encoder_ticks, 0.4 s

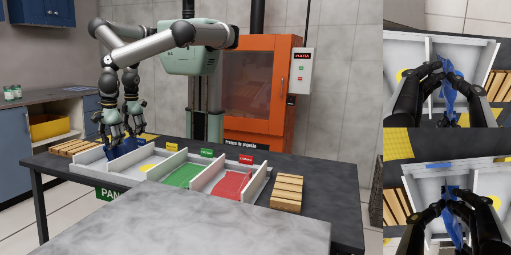R joints 98 6 -120 98 -60 4 82, 465 -1 107, 0 0 -100, -15 99 0, 0, tips 0 -10 144, 23 18 147, 0 6 144, -23 18 147. L joints 92 5 -120 59 -61 19 -113, 641 52 109, 1 -7 -100, 16 -99 7, 0, tips 0 8 144, 23 -18 147, 0 -10 144, -23 -18 147. Torso joints 816. Base. Camera 1359 950 460, -79 -56 -25, -58 81 1
3165,2117,682,3162,1365,2097,2982,0,0,-10,144,23,18,147,0,6,144,-23,18,147,3100,2103,683,2717,1351,2259,764,0,0,8,144,23,-18,147,0,-10,144,-23,-18,147,816,0,0,2048

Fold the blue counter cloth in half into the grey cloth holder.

3162,2116,680,3159,1367,2094,2981,0,0,3,137,23,18,147,0,-11,135,-23,18,146,3149,2078,561,2753,1460,2331,853,0,0,-6,137,23,-19,147,0,8,136,-23,-19,147,819,0,0,2048
